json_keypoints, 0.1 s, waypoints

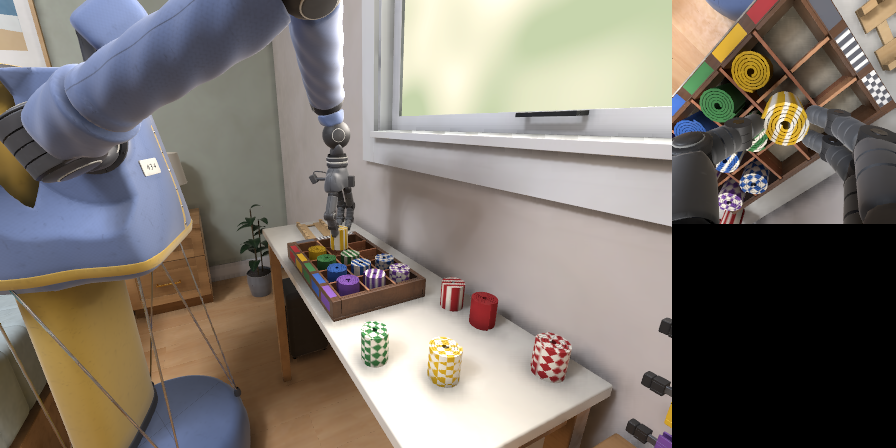R 641 -32 130, 0 -1 -100, 49 87 -1, 44, tips 0 -34 176, 15 33 178, -15 32 178. Base. Camera 530 -929 434, 11 94 -31, 99 -12 -3
{"arm": {"points": [641.3, -31.4, 249.5, 625.5, -60.1, 129.8, 656.7, -4.4, 129.3], "thumb": [0.0, -33.7, 176.3], "index": [15.2, 32.9, 178.2], "middle": [-15.2, 32.3, 177.8]}, "base": [0.0, 0.0, 0.000]}

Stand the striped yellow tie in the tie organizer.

{"arm": {"points": [642.5, -31.4, 213.5, 630.5, -53.1, 93.5, 654.7, -9.7, 93.5], "thumb": [0.0, -21.8, 173.0], "index": [15.2, 22.2, 176.0], "middle": [-15.2, 23.9, 175.6]}, "base": [0.0, 0.4, 0.000]}
